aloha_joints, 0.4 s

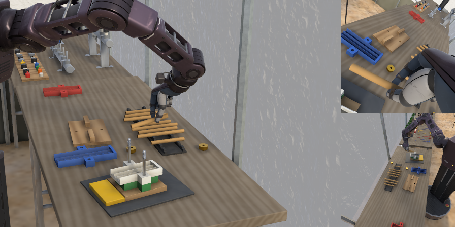R joints 50 125 -94 96 -24 64 80, 141 -482 168, -14 15 -98, 73 68 0, 1, tips 13 30 104, 14 50 105, 5 38 53, -8 35 47, -18 35 43. Torso joints 708. Base. Camera -1125 -852 676, 91 24 -35, 26 -97 2
[0.873, 2.176, -1.647, 1.682, -0.419, 1.115, 1.388, 0.01, 0.013, 0.030, 0.104, 0.014, 0.050, 0.105, 0.005, 0.038, 0.053, -0.008, 0.035, 0.047, -0.018, 0.035, 0.043, 0.708, 0.000, 0.000, 0.000]

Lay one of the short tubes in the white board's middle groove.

[0.978, 2.316, -1.887, 1.715, -0.460, 1.137, 1.152, 0.00, 0.014, 0.041, 0.101, 0.015, 0.039, 0.101, 0.005, 0.038, 0.052, -0.009, 0.036, 0.047, -0.018, 0.035, 0.043, 0.707, 0.000, 0.000, 0.000]
